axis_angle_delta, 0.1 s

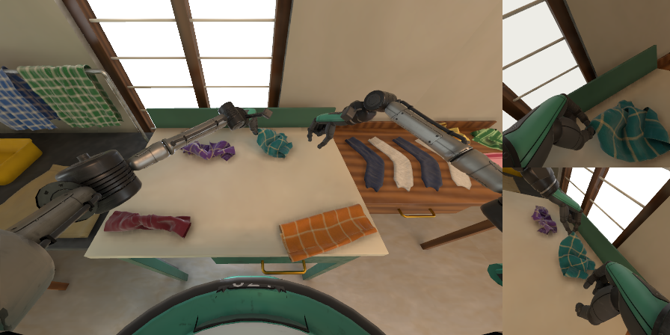R 565 -237 976, -10 14 -99, 82 57 0, 17, tips 15 25 124, 15 70 126, 6 43 74, -10 40 66, -21 39 60. L 660 -18 956, 20 -27 -94, -97 9 -23, 0, tips 16 -40 123, 16 -55 124, 7 -45 63, -10 -43 56, -22 -42 51. Base. Head 0 48. Camera 96 0 1393, 64 0 -77, 0 -100 0

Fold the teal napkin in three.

right position: 0.0 0.0 0.0; gripper: 1.7; thumb: 0.0 0.0 0.0; index: 0.0 0.0 0.0; middle: 0.0 -0.1 -0.1; ring: 0.0 0.0 0.0; little: -0.1 0.0 0.0
left position: -1.3 0.3 3.7; rotation: 0.37 -0.91 -0.18 2.7; thumb: 0.0 -0.7 -0.2; index: 0.1 0.8 -0.3; middle: 0.0 0.0 0.0; ring: 0.0 0.0 0.0; little: 0.1 0.1 0.1
base: 0.0 0.0 0.0
